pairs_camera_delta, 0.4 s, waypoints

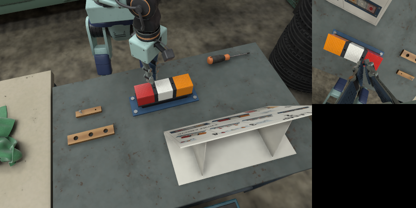R -15 -92 698, 3 50 86, -58 71 -39, 8. Camera 720, -4 -50 -86

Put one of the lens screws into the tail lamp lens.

position x=+6 y=+6 z=+13 rotation rx=-0.1 ry=-1.8 rz=-3.0 grip=-8
